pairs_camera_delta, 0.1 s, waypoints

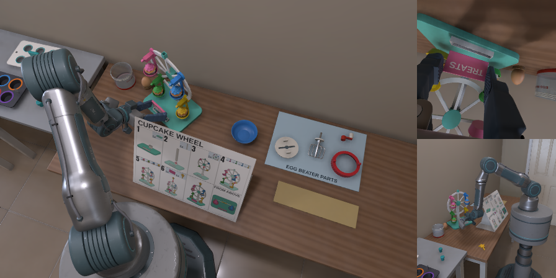R -238 -140 1286, 54 -34 77, -78 -55 30, 78. Base. Camera 1161, -3 -43 -90

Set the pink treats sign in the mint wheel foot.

position x=+0 y=+2 z=+4 rotation rx=-0.2 ry=-0.5 rz=-0.1 grip=-14 | base forward=+1 left=+1 turn_left=+0.0
